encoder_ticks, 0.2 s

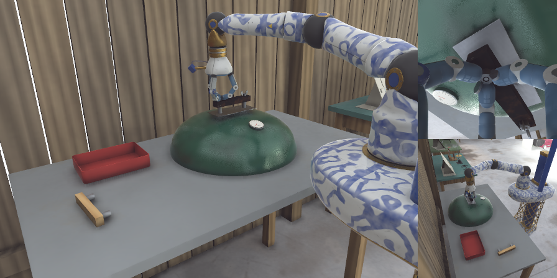R joints 23 76 84 58 105 -94 -84, 657 57 192, -2 -2 -100, 48 -88 1, 11, tips 0 -15 132, 10 8 131, -12 6 132. Torso joints 563. Base. Camera -259 720 481, 78 -52 -36, -56 -82 -3
2307,2912,3000,2706,3243,982,1092,11,0,-15,132,10,8,131,-12,6,132,563,0,0,2048

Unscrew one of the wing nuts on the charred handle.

2303,2919,3010,2703,3228,976,772,10,0,-14,132,11,6,131,-11,6,132,563,0,0,2048
